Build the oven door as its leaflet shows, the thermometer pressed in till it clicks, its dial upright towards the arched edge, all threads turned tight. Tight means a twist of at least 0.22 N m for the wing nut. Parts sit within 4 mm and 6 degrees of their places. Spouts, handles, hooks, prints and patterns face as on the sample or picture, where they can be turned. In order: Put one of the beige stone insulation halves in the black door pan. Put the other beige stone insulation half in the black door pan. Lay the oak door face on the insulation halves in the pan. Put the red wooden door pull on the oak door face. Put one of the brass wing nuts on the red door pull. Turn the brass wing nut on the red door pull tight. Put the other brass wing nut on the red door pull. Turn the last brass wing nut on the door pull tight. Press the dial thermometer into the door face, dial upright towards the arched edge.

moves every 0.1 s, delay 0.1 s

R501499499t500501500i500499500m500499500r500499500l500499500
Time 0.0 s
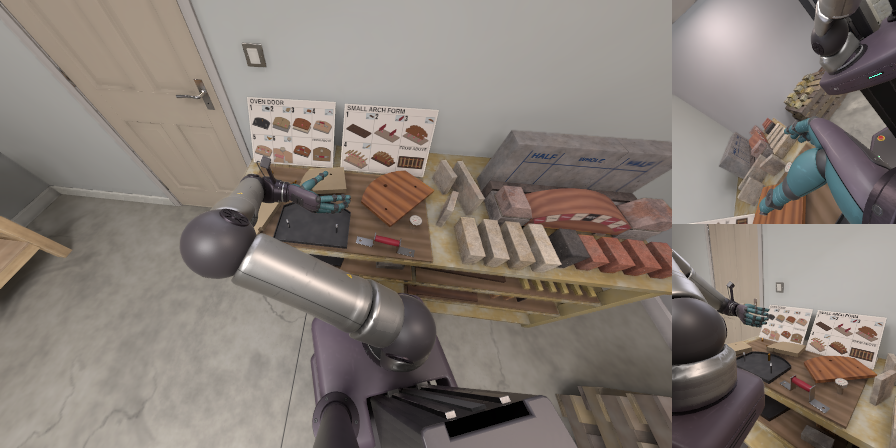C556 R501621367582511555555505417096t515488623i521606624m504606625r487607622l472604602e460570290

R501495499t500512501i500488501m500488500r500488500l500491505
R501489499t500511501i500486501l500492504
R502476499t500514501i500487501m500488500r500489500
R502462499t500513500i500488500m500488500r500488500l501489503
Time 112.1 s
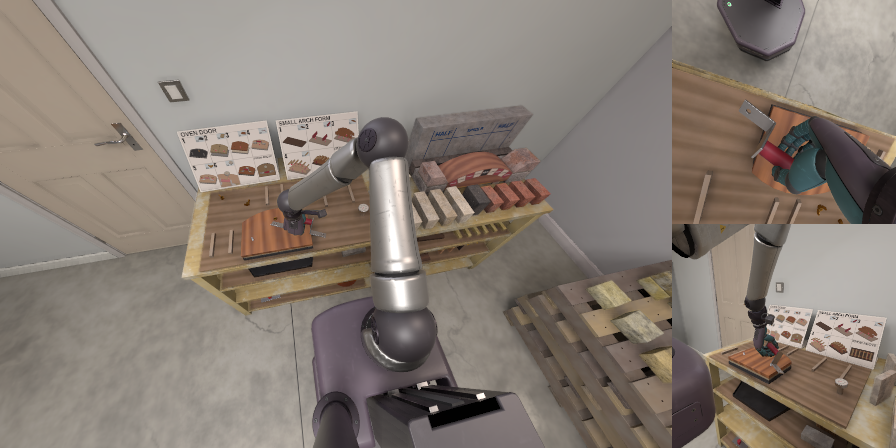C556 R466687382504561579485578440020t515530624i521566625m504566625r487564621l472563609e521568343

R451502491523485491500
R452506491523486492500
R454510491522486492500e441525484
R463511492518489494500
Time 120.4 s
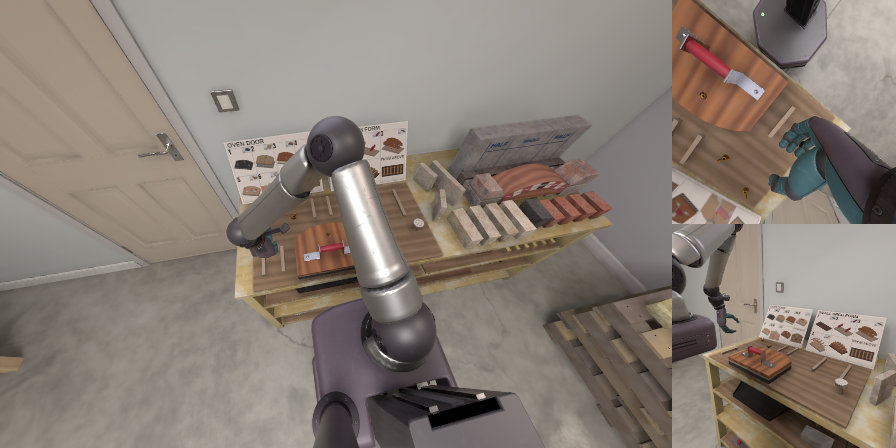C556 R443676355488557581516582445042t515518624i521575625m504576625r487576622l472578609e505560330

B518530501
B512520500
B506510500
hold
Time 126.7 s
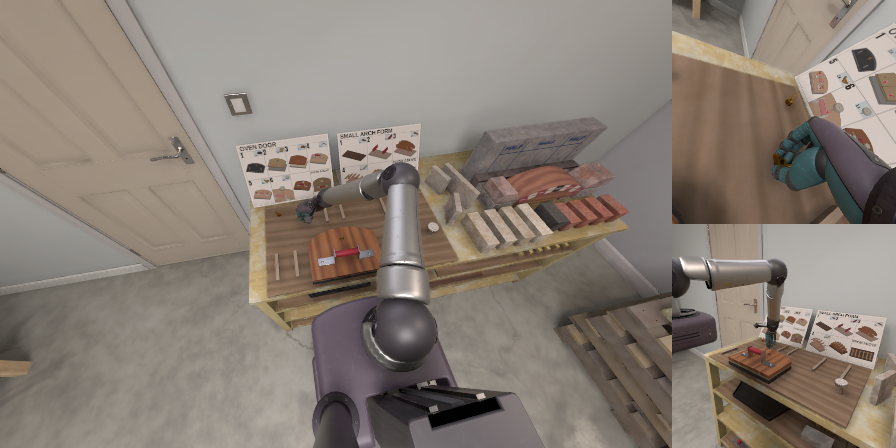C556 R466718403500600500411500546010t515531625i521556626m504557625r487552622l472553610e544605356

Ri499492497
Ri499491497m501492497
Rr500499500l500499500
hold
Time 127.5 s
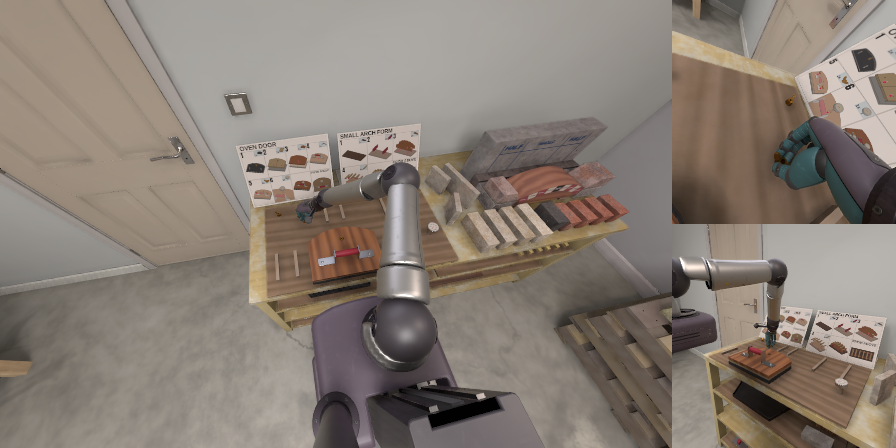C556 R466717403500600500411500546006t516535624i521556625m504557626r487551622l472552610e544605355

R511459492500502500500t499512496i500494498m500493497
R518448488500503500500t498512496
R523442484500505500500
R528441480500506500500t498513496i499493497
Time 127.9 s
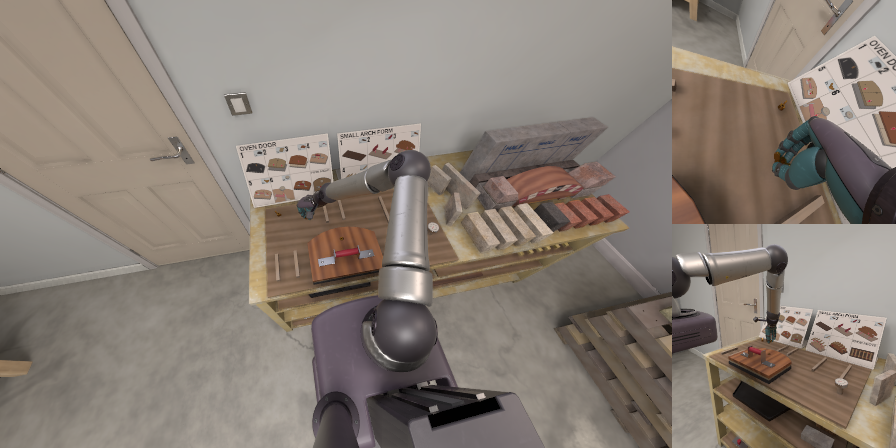C556 R470705401500600500412500548006t516535624i521556625m503557626r487551622l472552610e546594353

R532442477500507500500t498512496i499494497r501498499
R537446474499507500500t499514495i499493497m501492496
R541450472499508500500t499516494
R545456469499509500500t499518494i499491497m501492496
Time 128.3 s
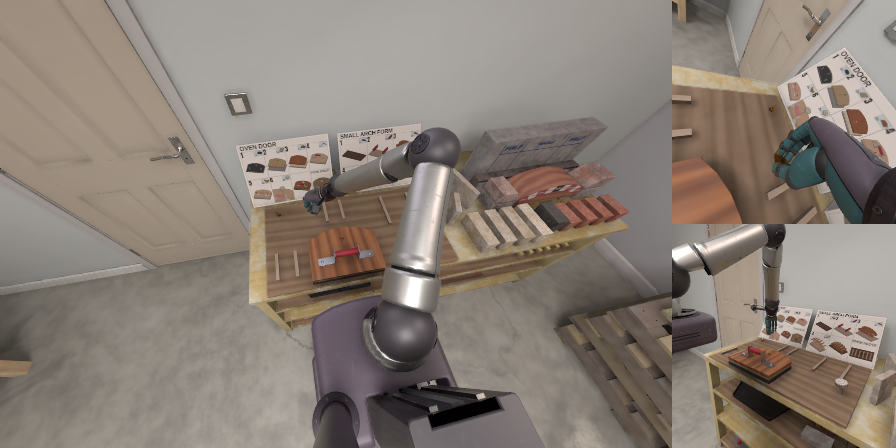C556 R480687394500600500416500555006t516535624i521556625m504557626r488551622l472552610e552574345

R547460467500510500500r500498499
R550467465500510499500
R553474463500511499500
R555482462499511500500
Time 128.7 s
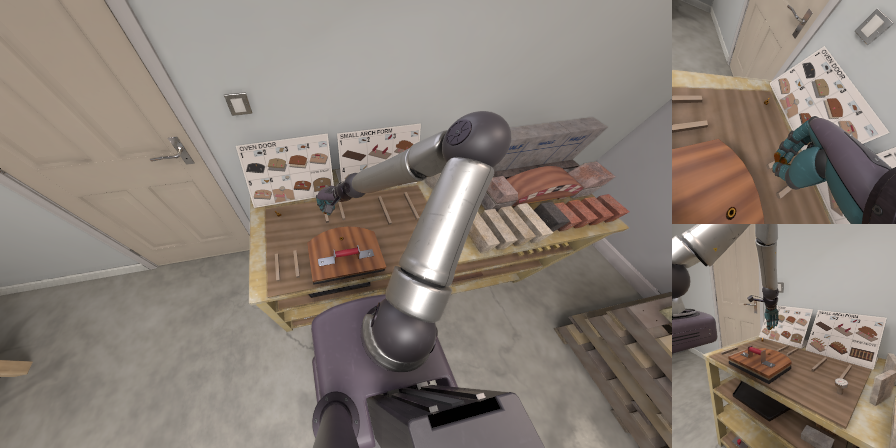C556 R494675384500600501423500563006t516535624i520555625m504557626r488550622l472552610e560559331

R556490461499512500500
R557500461499512500500
R556509461500511500500t498515495i500493497r500499499
R553519462500511500500t498512496i500494498m501493497
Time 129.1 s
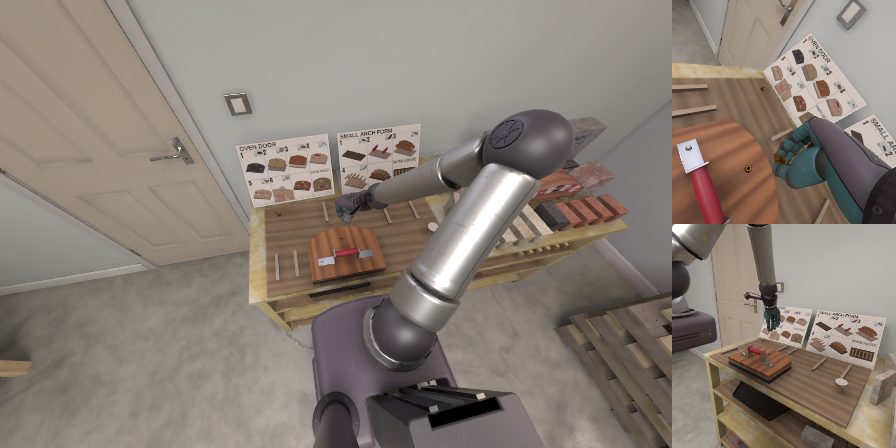C556 R512672372500600500431500573006t516535624i520555625m504557626r487550622l472552610e569550318

R550528464500510500500
R545538468500509500500
R539546472500508500500t497513496
R532551477500507500500e516532523
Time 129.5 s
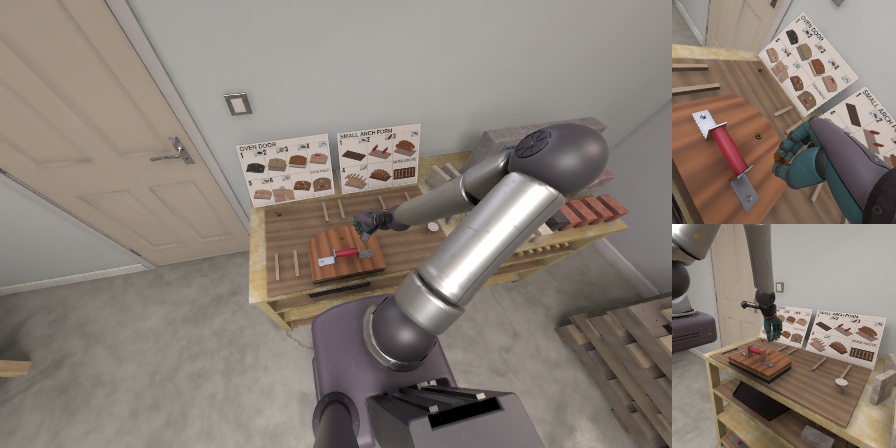C556 R527681362500600500440500580006t516535625i521555625m504557626r487550621l472552610e577552312

R524550482499505499500e513535528
R516542487499503499500e509531525
R510531492500502499500
R506521495i500495498
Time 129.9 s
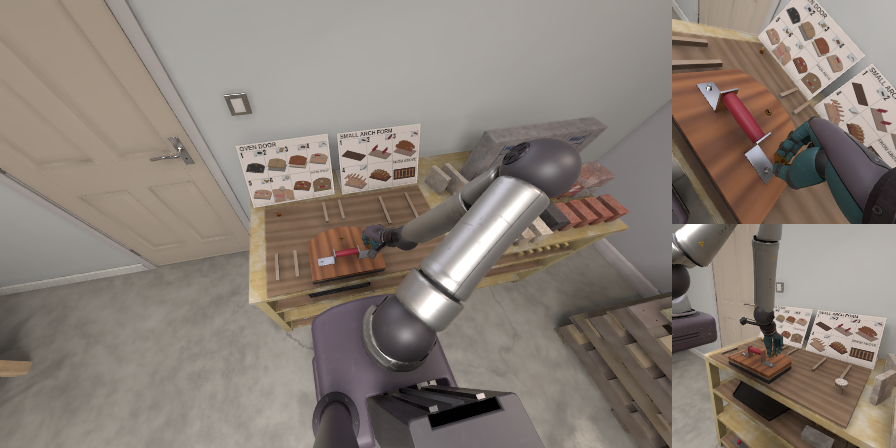C556 R535696356500600500444500583007t515534625i521555625m504557626r487551621l472552610e583562319

R503514497
R501508498
R500505499
hold
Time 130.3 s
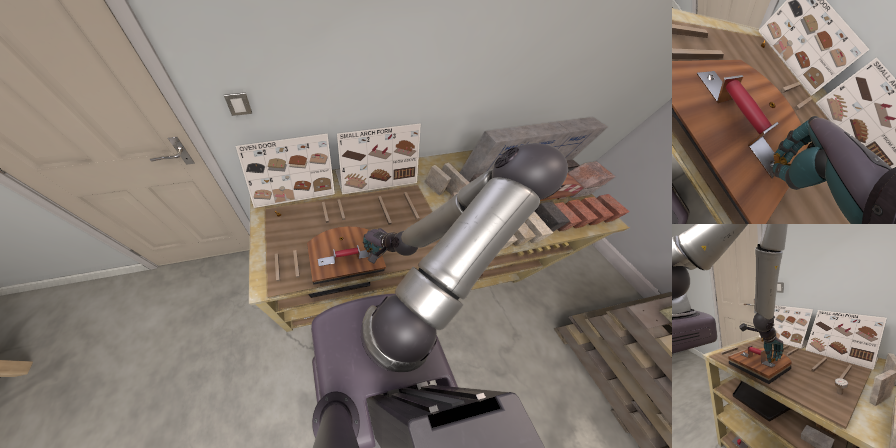C556 R536701356500600500445500583007t515534625i521555625m504557626r487551621l472552610e584567323

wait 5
R499499498
hold
R499500498
hold
hold
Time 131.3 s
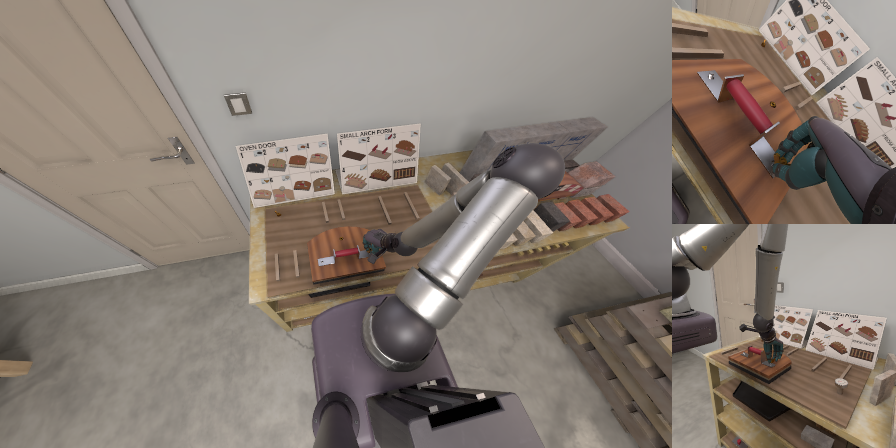C556 R536701356500600500445500583007t515534625i521555625m504557626r487551621l472552610e584568323

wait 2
R499500499t499514495i499496498m500492496r501500500
R498501499499500500500
hold
R499502499
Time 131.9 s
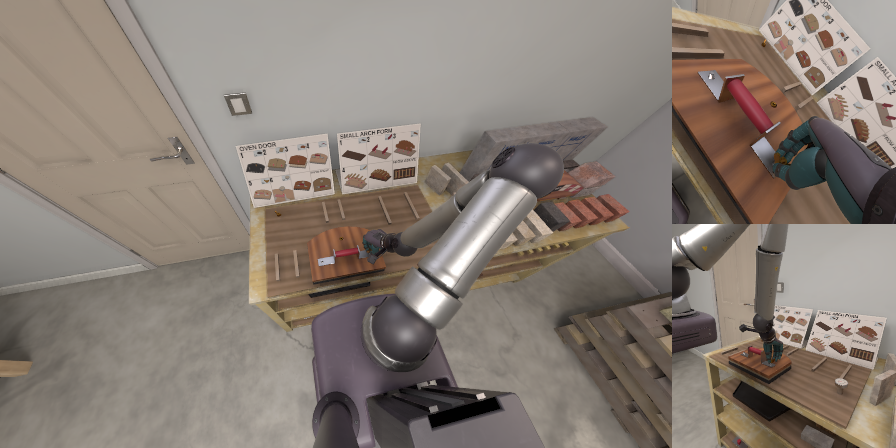C556 R536702356500600500445500583006t515535624i521555625m503557626r488551622l472552610e584568324

R500501500
R501502500
hold
R500502500
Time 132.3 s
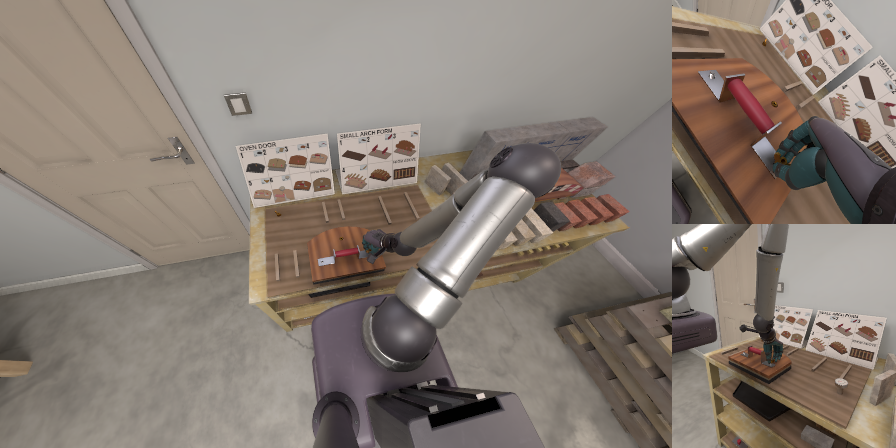C556 R535702356500600499445501583006t516535624i521556625m503557625r488551622l472552610e583569324

R500503499
R500504499
hold
R500502499
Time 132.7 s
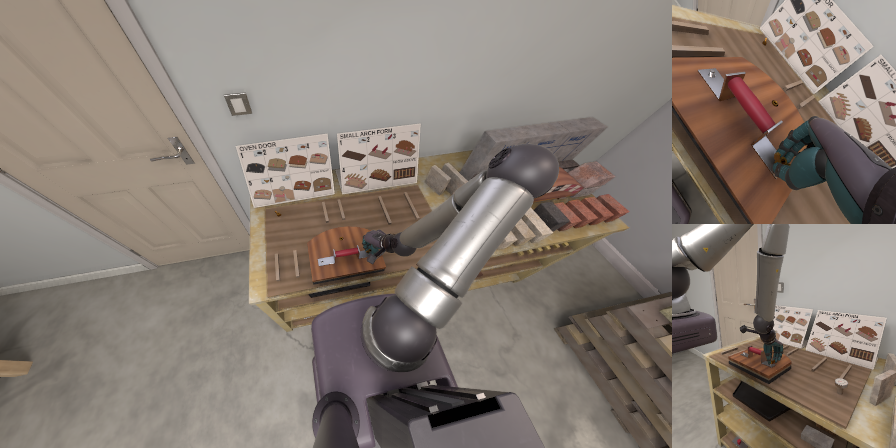C556 R535703356500600499445501583006t516535624i521556625m503556625r488551622l472552610e584570325

R500501499i500494498m501491496
Rt498513496i500495498m501492496
hold
Rr500499499
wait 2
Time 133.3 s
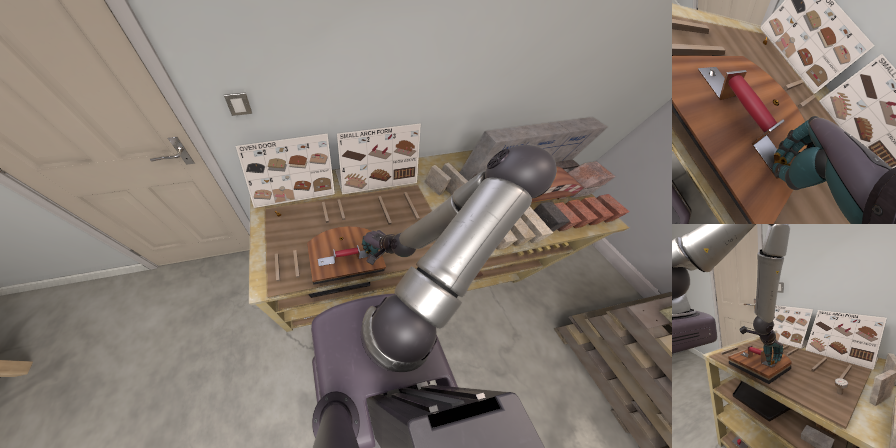C556 R535704356500600499445501583007t516534625i521555625m504556625r488551621l472552610e584570326

R500500500t499507498i500498499m501496498
Rt500501500i500500501m500499500r500500501
R499500501t500498500i500502500m500502500r500502500l500502500
R498500502501500500500t500496500i500504500m500504500r500505500l500505500
R498500503t499491500i500512500m500512500r500517500l500515500
R498500503t499483499i500518500m500518500r500522501l500522500
R498499503t498483498m500514500r500517500
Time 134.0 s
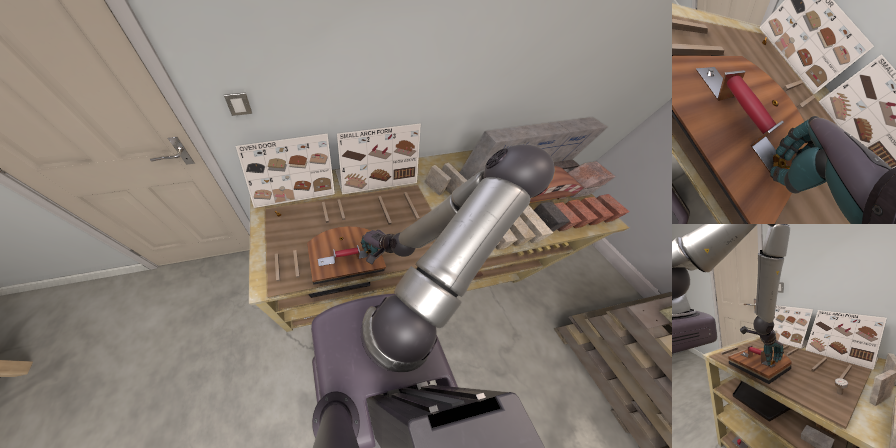C556 R535704357500600500445501583023t516526625i521563625m504564625r488562621l472562610e583570326

R497499503t499493499i500508500r500510500l500511499
R493500502501501501500t500501500
R489501500501502501500l500502500
R484501501501504500500
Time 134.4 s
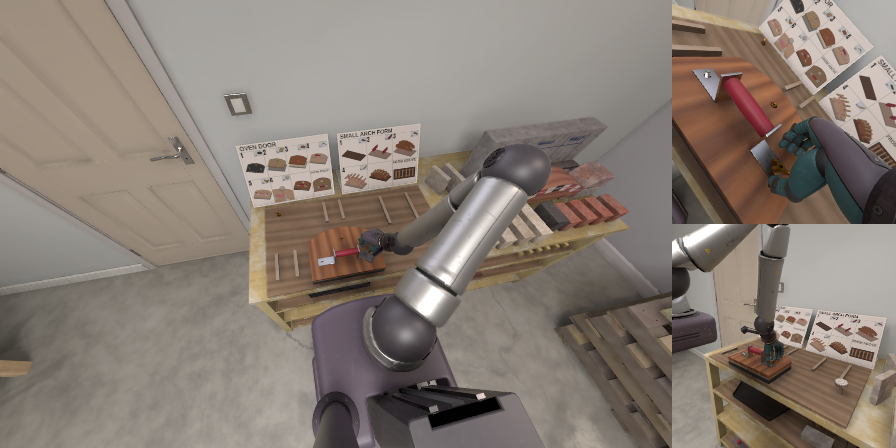C556 R534704358500600500445500584043t515517624i521575625m504575625r488576622l472577609e582570327

R481500504500505500500
R482500512500506500500
R486499520500506500500
R496499526500507500500
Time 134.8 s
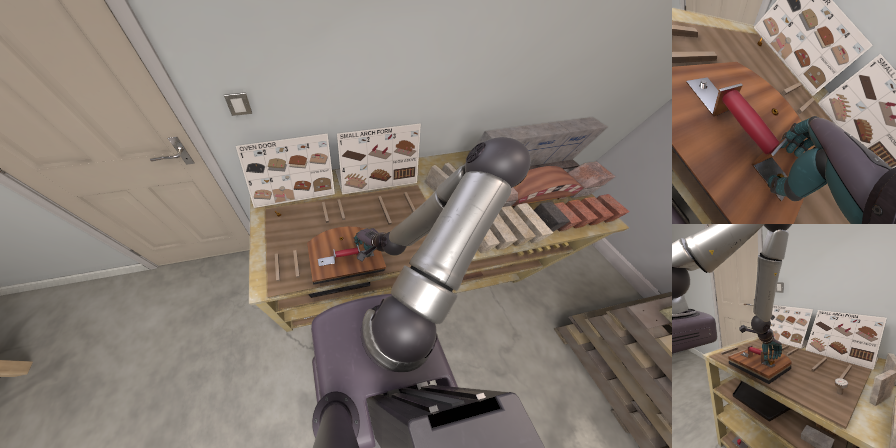C556 R528705360500600500450500587045t515515624i521575625m504575625r488576622l472578609e576571332

R507499528500507500500t499504500
R519499522500507500500t499505500
R527499513501507500500t498505500
R530499499501507500500
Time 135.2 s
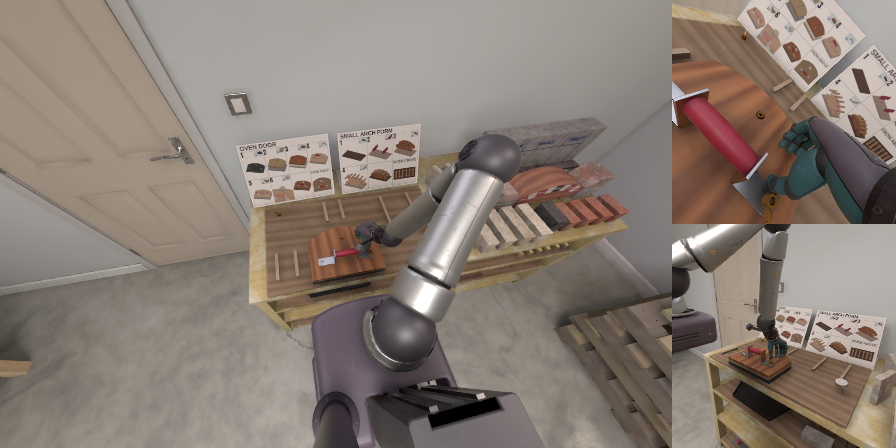C556 R531705368500600500457500590042t517518625i521575625m504575625r488576622l472578609e573570334

R529499488500507500500t496502499
R520500478500506500500
R510501472500506500500
R495501471500506500500t497496500
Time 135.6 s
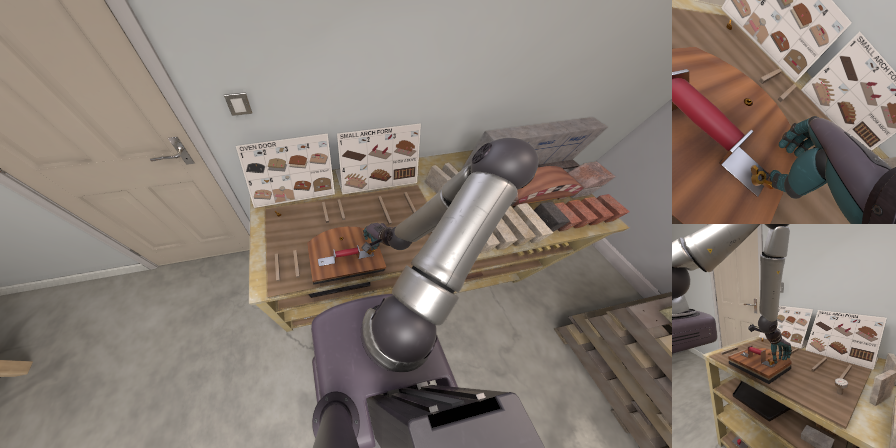C556 R538704365500600500464500593036t515524624i521575625m504575625r488576622l472578609e578570330

R485500476500507500500t499494501
R476500487500507500500t500494501
R473500498500507500500t502495501e473502519
R476500511500507500500t504496500e473501517
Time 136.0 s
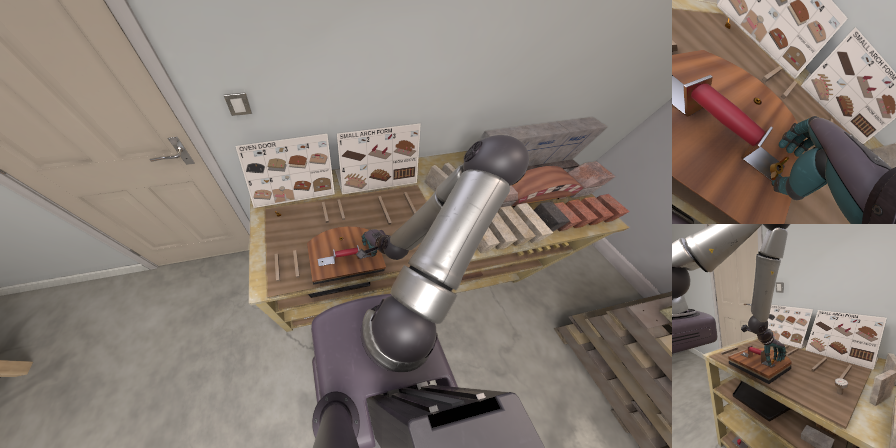C556 R534704359500600500471499596042t510518624i521575625m504575625r488576622l472578609e575570332

R482499521500507500500t506499500e476500513
R494499527500507500500t506502500
R506499528500507500500t505505500
R519499522501507500500t503507500
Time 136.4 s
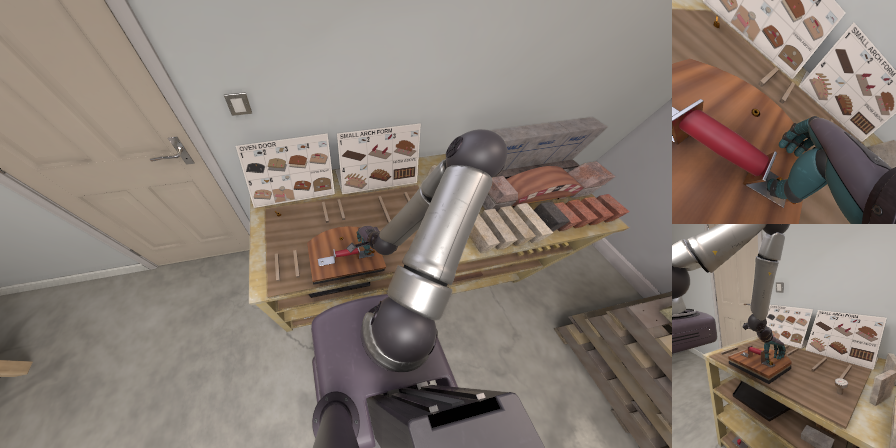C556 R530705365500600500478500598048t516512624i521575625m504575625r488576622l472578609e568570337

R528499513501507500500t501508500
R530499500501507500500t499507500
R528499488500507500500t497506500
R519499477500506500500t495503499
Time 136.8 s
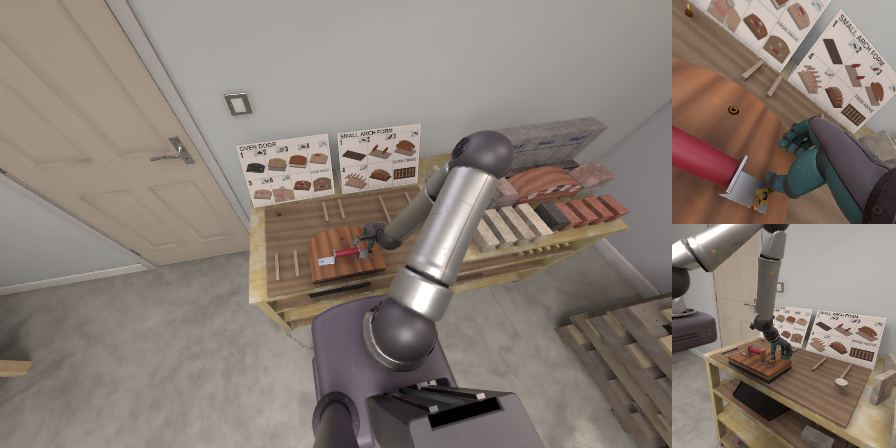C556 R537704368500600501486499599040t520520625i521575625m504575625r488576622l472578609e570569335

R509500471500506500500t494500499
R496500471500506500500t494497500
R484501476500507500500t496494501
R476500487500507500500t498493501e481505515
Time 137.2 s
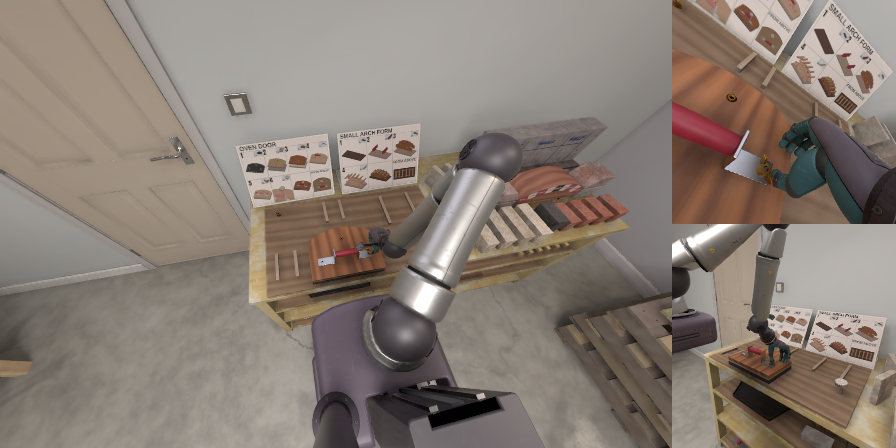C556 R540704361500600501493499600036t513525624i521575625m504575625r488576622l472578609e573569333

R473500498500507500500t500493501e475505516
R476500511500507500500t503494500e475502514
R482500520500506500500t505496500e476500511
R494499526500507500500t507500500e484497506
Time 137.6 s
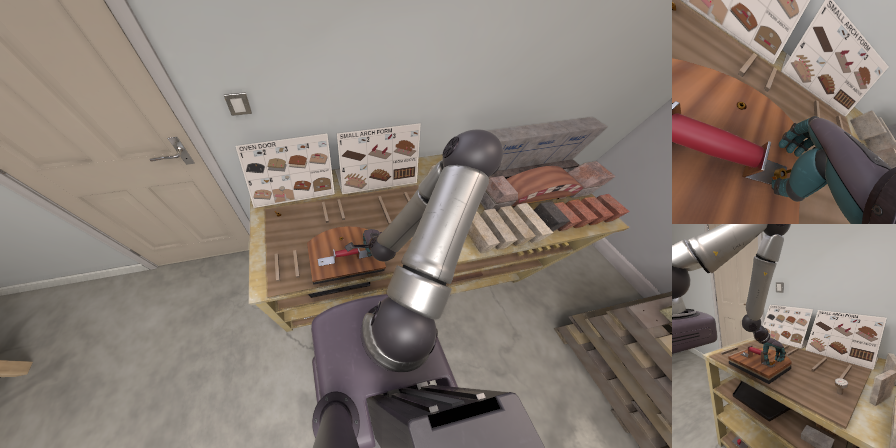C556 R533704361500600501500499600046t509514624i521575625m504575625r488576622l472578609e567571338

R506499527500507500500t507504500e493496501
R519499522500507500500t505507500e503496497
R527499513500507500500t503508500e511497493
R530499499500507500500t500508500
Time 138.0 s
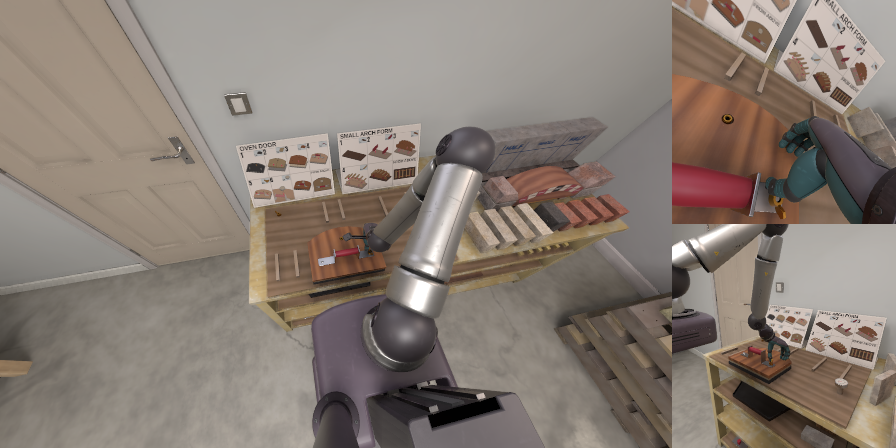C556 R535705368500600500508500600046t518514624i521575625m504575625r488576622l472578609e564570339

R528499487501507500500t498507500
R519499477500507500500t496505500
R509499471500507500500t494502500
R495500471500506500500t494499500
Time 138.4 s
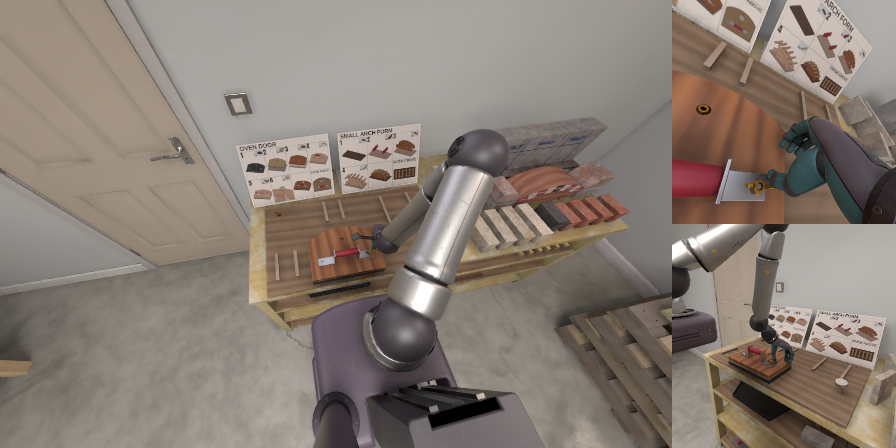C556 R543704365500600500516500599037t519524624i521575625m504575625r488576622l472578609e568569336

R484500476500506500500t495496500
R475500486500506500500t497494500
R472500498500507500500t499493500
R475500511500507500500t501493500e477504513
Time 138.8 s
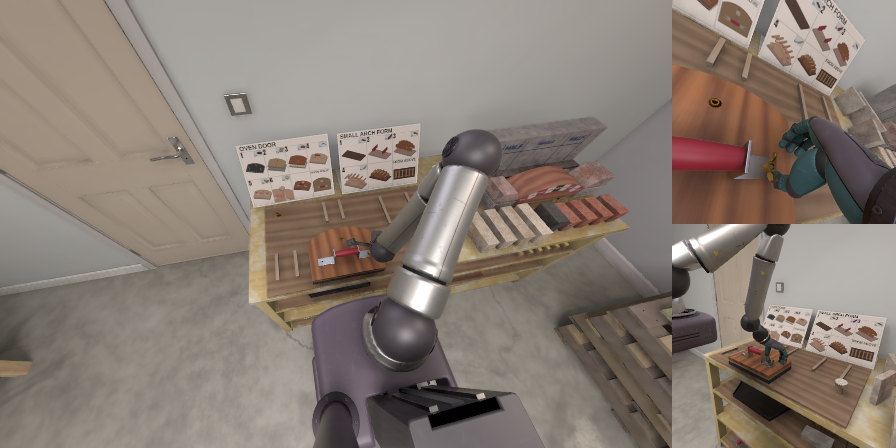C556 R538704359500600500523500597038t511522624i521575625m504575625r488576622l472578609e566571338

R482500521500507500500t504494500
R495500526500507500500t506497501
R507499527500507500500t507501501
R519499521501507500500t505504501
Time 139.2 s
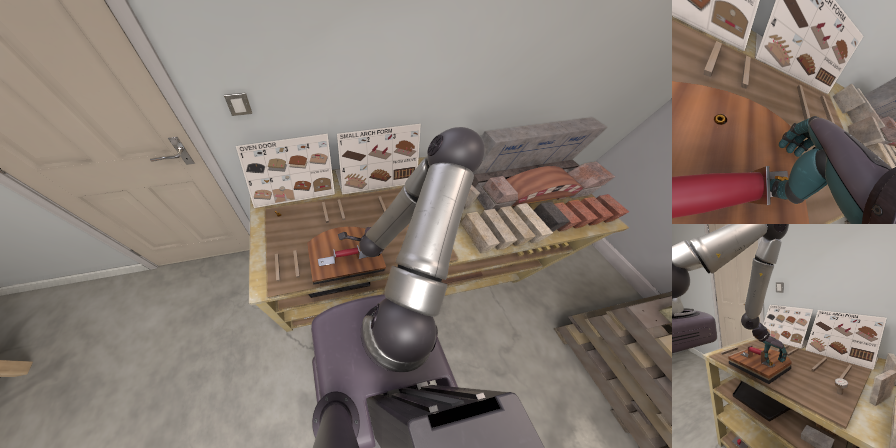C556 R534705364500600500530500595049t513512624i521575625m504575625r488576622l472578609e560572341

R527498512501507500500t504507500
R530499499501507500500t501508500
R528499487500506500500t499508499
R519500476500506500500t497507499
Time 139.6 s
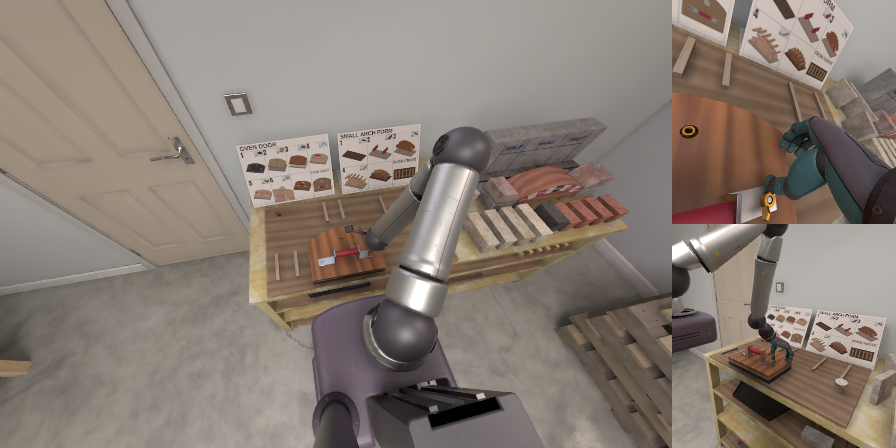C556 R542705368500600501537499593044t520516625i521575625m504575625r488576622l472578609e562570339

R509500470500507500500t495504499e510504497
R495500470500507500500e501507503
R484500476500507500500t495498500e492509508
R476500487500506500500t496495501e483508512
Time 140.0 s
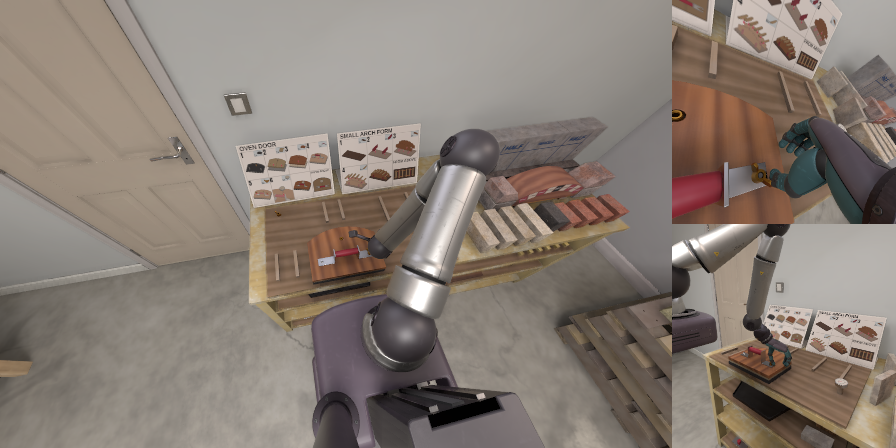C556 R544704360500600501544500590035t516525623i521575625m504575625r488576622l472578609e565571338

R473500499500506500500t498494501e479506513
R478500510500506500500t500493501e480503510
R484500517500506500500t502494501e484501507
R492500518500505500500t504495501e490499503
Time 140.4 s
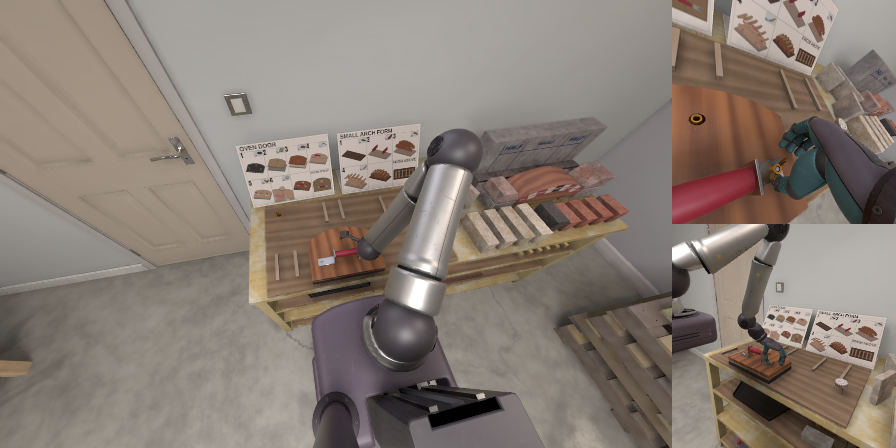C556 R537705359500600500550500586041t510519624i521575625m504575625r488576622l472578609e560573342

R497499516500504500500t506498500
R498498507499503501500t508502500
R496497498497502502500t509506500
R494496491496501503500t509508500
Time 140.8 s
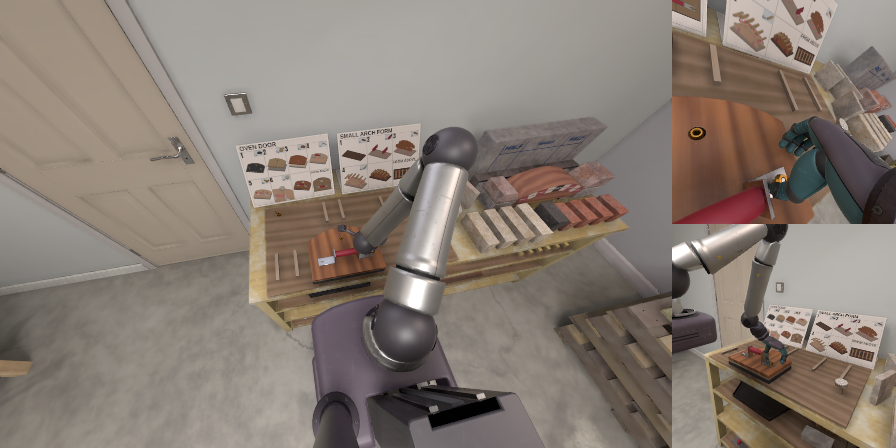C556 R536704363500600499554501584050t511511624i521575625m504575625r488576622l472578609e558572342

R493496488495500503500t507509500
R495497489496500503500t504507500
R496498490t499506500i500496500m500495500r500495500l500496500
R498499493498500502500t496504500
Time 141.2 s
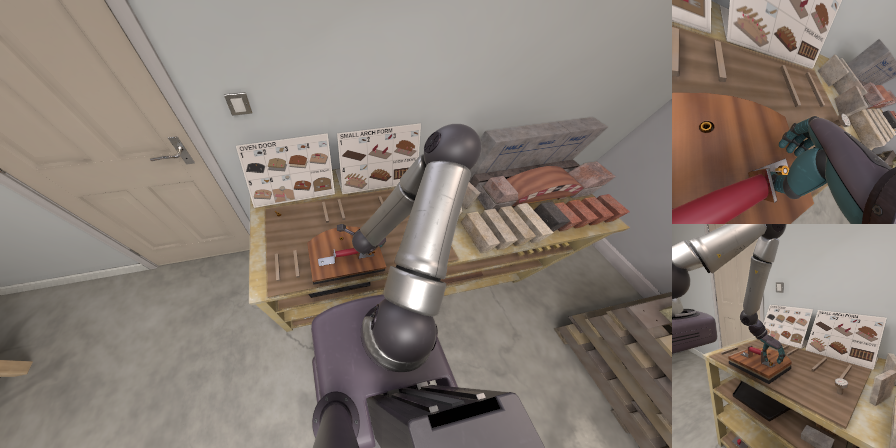C556 R534704359497600494554506584040t519520624i521575625m504575625r488576622l472578609e558570341

R498499495t496504500i500496500m500495500r500495500l500496500
Rt498504500i500496500m500495500r500495500l500496500
R500499498t499504500i500496500m500495500r500495500l500495500
Rt500504500i500496500m500495500r500495500l500495500
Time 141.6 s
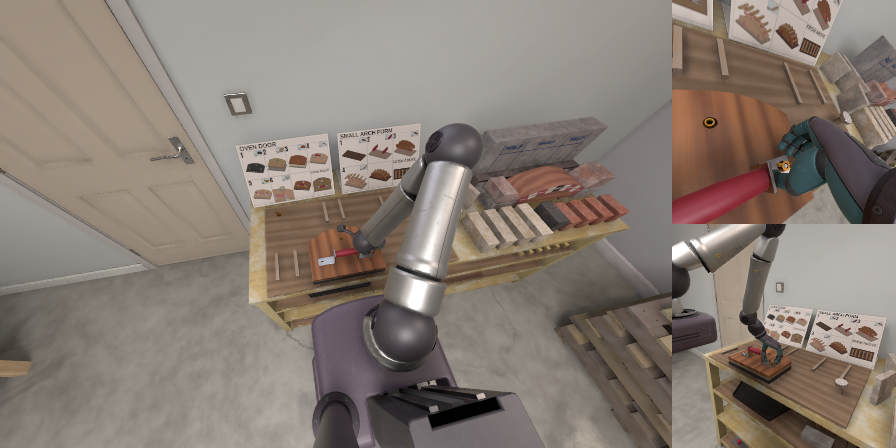C556 R533703358495600493554508584029t515525624i521569625m504568625r488569622l472572609e558569340

Rt500504500i500496500m500495500r500495500l500495500
Rt500505500i500496500m500495500r500495500l500494500
Rt500505500i500496500m500495500r500495500l500494500
Rt500504500i500496500m500495500r500495500l501494500
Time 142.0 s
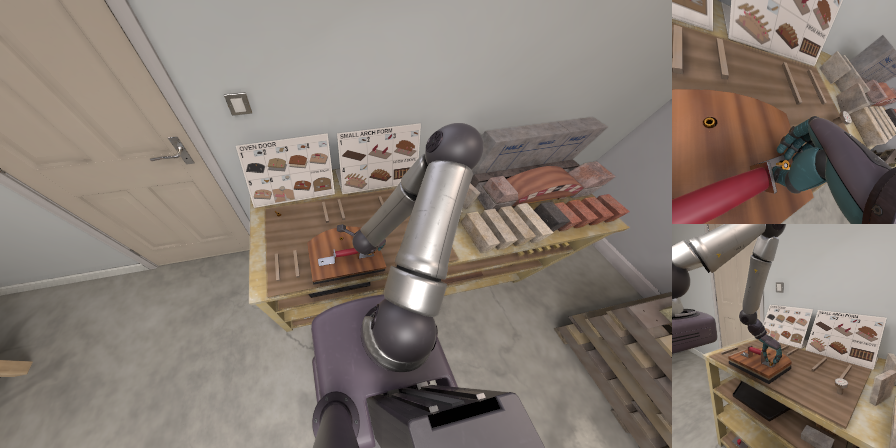C556 R533703358495600493554508584018t515530625i521564625m504562625r488563622l472565609e558569340

R500500499500502500500t500505500i500496500m500495500r500495500l501494500
R500500499500504500500t500500499i500496501m500499500r500499500l500494500
R501500499500508500500t500500499i500496500l500494500
R501500499500510500500i500495500l500495500
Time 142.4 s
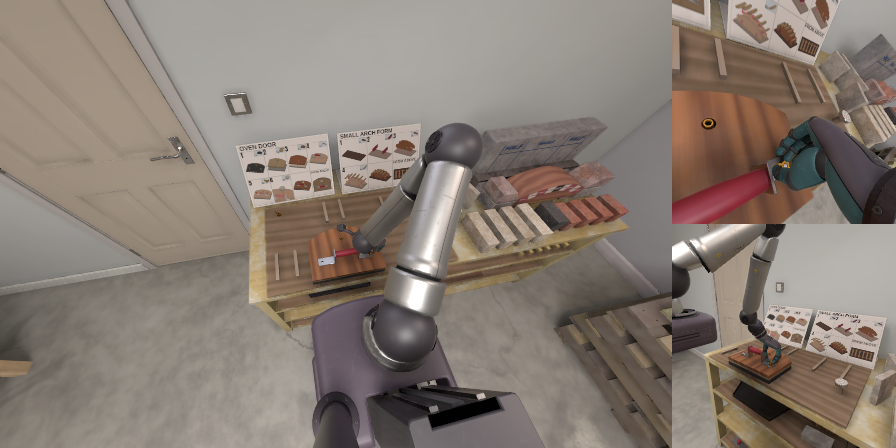C556 R534703358495600493556508582013t515531625i521559626m504560626r488560622l472557610e558569340

R501500500500514500500i500494499
R501500500500516500500i500495500e497504504
R502500500500519500500i500496500m500498499
R502500500500520500500t502516495i499494497m501495497r500497499
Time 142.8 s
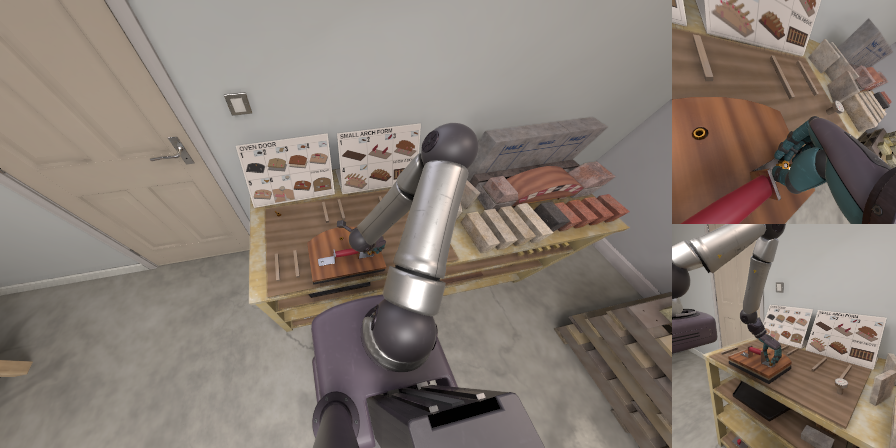C556 R534703358494600494567508573012t515530624i521553625m504560626r488561622l472553610e556570341

R502500500500521500500t504531488i498487493m501491496r500495498
R502499500500521500500t506540480i498483490m501488495r500493497
R503499501500521500500t504535482m500487494r500494498
R503499500500521500500i499483491m500486494l500499500
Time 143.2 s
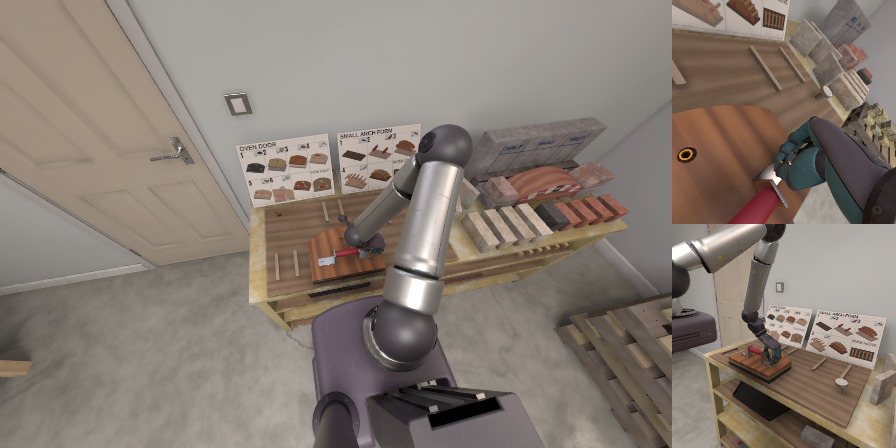C556 R534704359493600495582508557002t515537623i521549623m504559625r488558621l472553610e555571342

R503499500500521500500m501485494
R503499500500521500500m502486494r501496499
R503499500500521500500t505534482
R503500500500521501500e505506502
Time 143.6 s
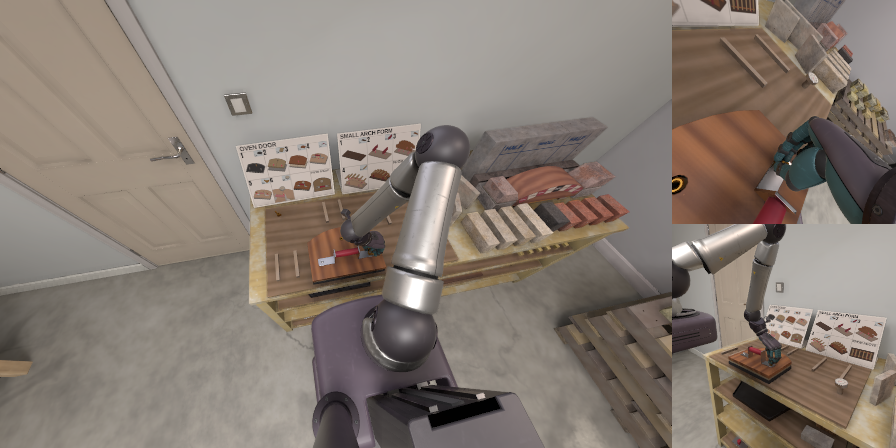C556 R535704359493600497593508537002t515537623i521548623m505558625r488558621l472552610e555572343

R503500500500522501500
R503500500500522501500
R503500500500522501500
R503500499500521500500
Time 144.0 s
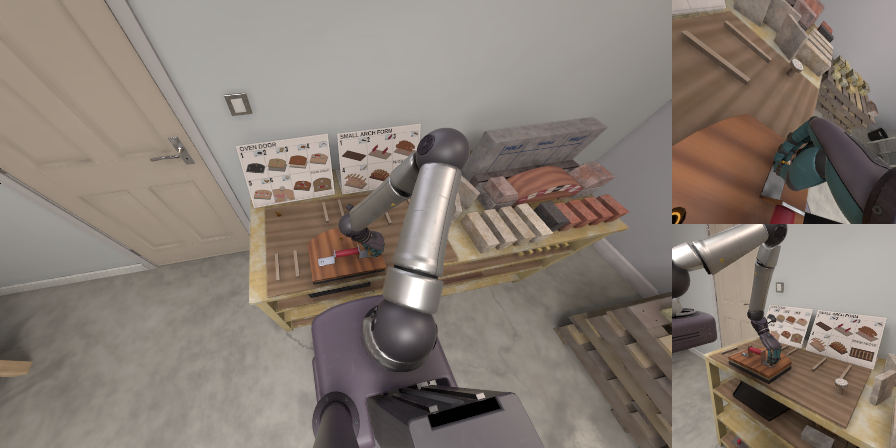C556 R536704359492600498599508515002t515536623i521548623m505558625r488558622l472552610e556574344

R502500499500517500500i498485492r500494498
R502500499500513500500
R502500499501510501500
R502500499501509501500
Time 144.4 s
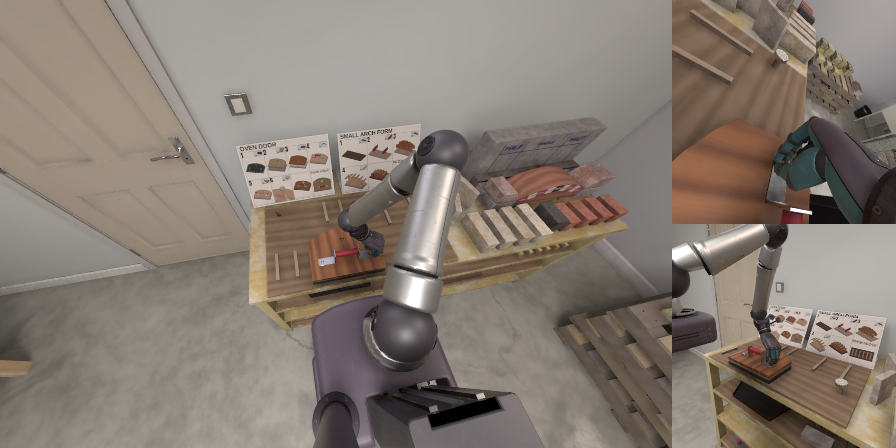C556 R537704359493600500600507497002t514536623i521548623m505558625r488558622l472552610e556575344

R501500499501508501500
R501500499500508501500
R501500499500508501500
R501500499500508500500
